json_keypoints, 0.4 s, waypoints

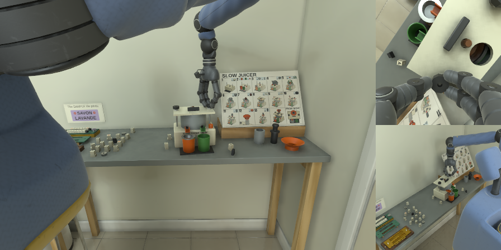R 831 -321 201, 0 -1 -100, 67 74 0, 18, tips 0 -21 176, 15 18 177, -15 21 178. Base. Camera -116 -451 426, 91 24 -33, 24 -97 -4
{"arm": {"points": [830.8, -320.0, 321.0, 818.1, -334.8, 201.1, 843.6, -306.8, 200.9], "thumb": [0.0, -21.1, 175.6], "index": [15.2, 17.6, 176.8], "middle": [-15.2, 21.1, 177.9]}, "base": [0.0, 0.0, 0.000]}

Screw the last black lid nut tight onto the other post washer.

{"arm": {"points": [830.4, -319.9, 321.5, 820.6, -325.5, 201.5, 841.6, -316.1, 201.5], "thumb": [0.0, -4.0, 168.8], "index": [15.2, 7.0, 172.9], "middle": [-15.2, 4.0, 171.8]}, "base": [0.1, -0.1, 0.001]}
